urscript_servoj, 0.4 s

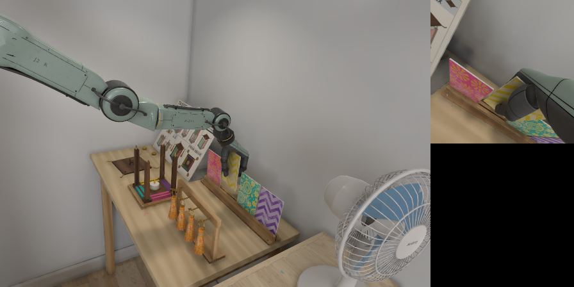R joints -2 51 33 3 -53 -6, 849 53 123, -11 -1 -99, 99 11 -11, 0, tips 20 45 148, 28 64 150, 5 63 150, -16 60 145. Torso joints 752. Base. Camera 299 -779 660, 45 80 -39, 89 -45 10
servoj([-0.0334, 0.8881, 0.5690, 0.0540, -0.9194, -0.1029])
rq_move(255)
set_thumb([0.020, 0.045, 0.148])
set_index([0.028, 0.064, 0.150])
set_middle([0.005, 0.063, 0.150])
set_ring([-0.016, 0.060, 0.145])
set_torso([0.752])
set_base([0.000, 0.000, 0.0000])

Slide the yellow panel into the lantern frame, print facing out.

servoj([-0.0336, 0.8999, 0.5309, 0.0541, -0.8932, -0.1036])
rq_move(254)
set_thumb([0.021, 0.052, 0.146])
set_index([0.027, 0.059, 0.148])
set_middle([0.005, 0.061, 0.149])
set_ring([-0.016, 0.059, 0.144])
set_torso([0.793])
